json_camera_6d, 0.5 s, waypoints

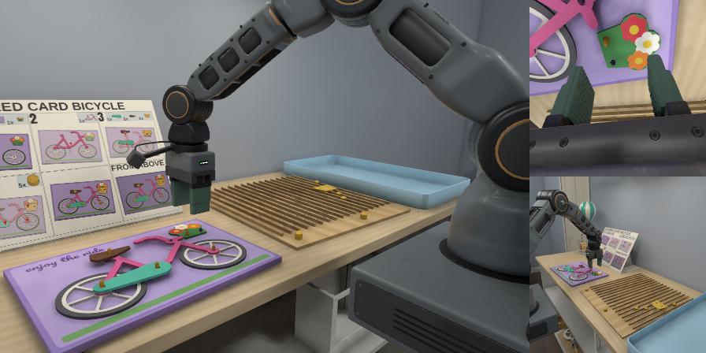R -145 51 711, -3 98 22, -68 -18 71, 56. Base. Camera 291, 2 -97 -23
{"arm": {"position": [-0.145, 0.051, 0.711], "rotation": [-0.728, 0.130, -0.673, -0.685, -0.175, 0.708], "gripper": 0.056}, "base": [0.000, 0.000, 0.000]}

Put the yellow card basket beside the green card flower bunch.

{"arm": {"position": [-0.018, 0.021, 0.848], "rotation": [-0.751, 0.128, -0.648, -0.660, -0.181, 0.729], "gripper": 0.056}, "base": [0.000, 0.000, 0.000]}
